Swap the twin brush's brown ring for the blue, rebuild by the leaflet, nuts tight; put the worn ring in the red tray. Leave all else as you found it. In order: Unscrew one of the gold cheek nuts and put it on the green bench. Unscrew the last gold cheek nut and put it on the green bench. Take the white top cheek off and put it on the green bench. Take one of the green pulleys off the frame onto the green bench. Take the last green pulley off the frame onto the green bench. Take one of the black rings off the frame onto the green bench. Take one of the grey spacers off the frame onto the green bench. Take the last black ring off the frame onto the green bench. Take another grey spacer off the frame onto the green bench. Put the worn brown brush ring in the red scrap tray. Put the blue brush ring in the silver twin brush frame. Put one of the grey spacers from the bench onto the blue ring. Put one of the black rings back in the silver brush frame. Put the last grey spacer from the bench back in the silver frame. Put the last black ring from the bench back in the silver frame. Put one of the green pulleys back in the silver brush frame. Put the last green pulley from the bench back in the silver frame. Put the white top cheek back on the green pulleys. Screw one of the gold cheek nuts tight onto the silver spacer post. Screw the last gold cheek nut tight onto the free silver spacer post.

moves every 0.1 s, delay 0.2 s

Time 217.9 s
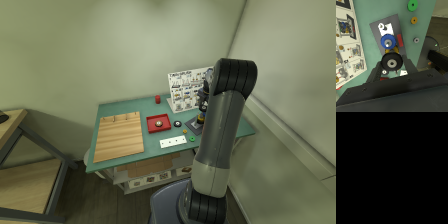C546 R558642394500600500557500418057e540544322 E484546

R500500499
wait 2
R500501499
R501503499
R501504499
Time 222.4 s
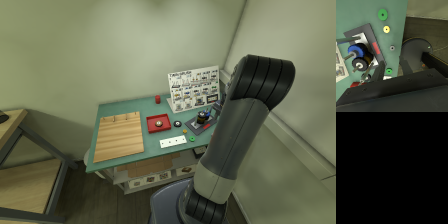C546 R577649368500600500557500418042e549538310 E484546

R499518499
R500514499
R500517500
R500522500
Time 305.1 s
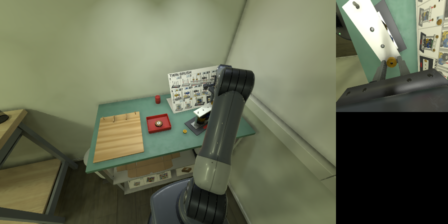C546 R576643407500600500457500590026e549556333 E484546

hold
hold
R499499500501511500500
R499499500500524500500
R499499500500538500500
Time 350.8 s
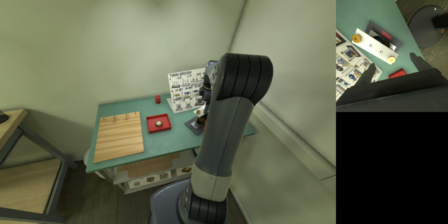C546 R555627384500600500512500401108e537536308 E484546

R513493493500448500500
R514493493500449500500
R514493493500448500500
R514492494500448500500
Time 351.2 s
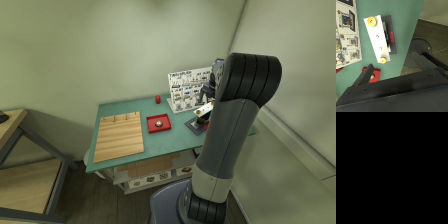C546 R561624381500600500580500440110e539535306 E484546

R513493494500449500500
R513493493500451500500
R510494494500459500500
R508496495500467500500
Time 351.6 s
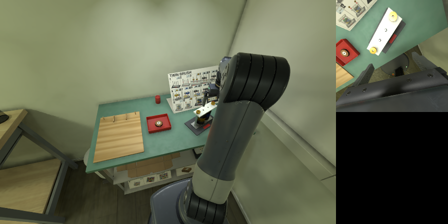C546 R567621378499600500598500522110e540535304 E484546

R506497497500477500500
R504498498500487499500
R502499499500494499500
R500500499500498500500
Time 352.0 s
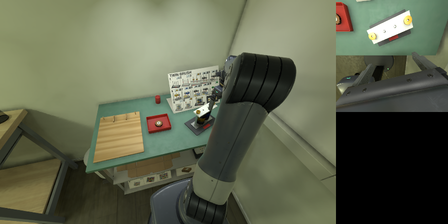C546 R570619377500600500584500554110e541534303 E484546

hold
hold
hold
hold
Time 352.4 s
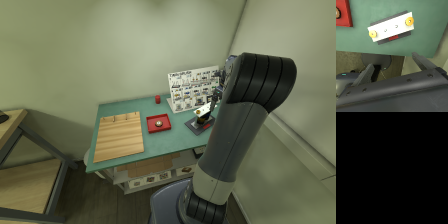C546 R570619377500600500582500557110e541534303 E484546

hold
hold
hold
hold
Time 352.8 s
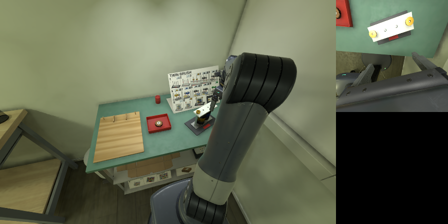C546 R570619377500600500582500557110e541534303 E484546

hold
hold
hold
hold
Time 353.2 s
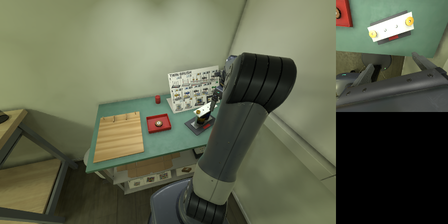C546 R570619377500600500582500557110e541534303 E484546

done
